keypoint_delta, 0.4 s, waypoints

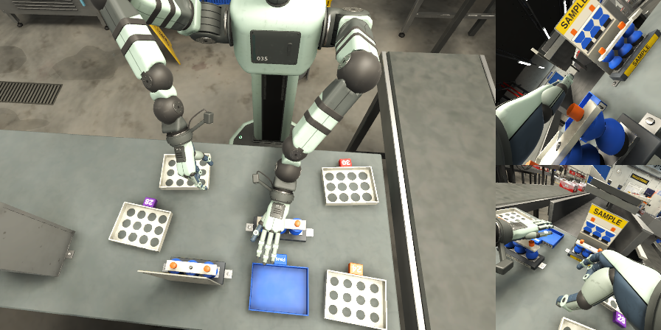R -142 716 317, 44 90 -4, -18 4 -98, 40, tips 13 3 104, 13 75 105, 5 37 62, -9 34 55. L 19 823 169, -12 88 -45, 24 47 85, 25, tips 46 -87 62, 22 -120 82, 3 -129 85, -15 -121 82. Base. Camera 1771, -4 90 43, 100 4 0

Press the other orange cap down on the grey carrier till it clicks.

R500501499500500496501499505t500500500i500500500m500500500r500500499 L471530503501502502499497495t500500500i500500500m500500501r500500500 B500500500
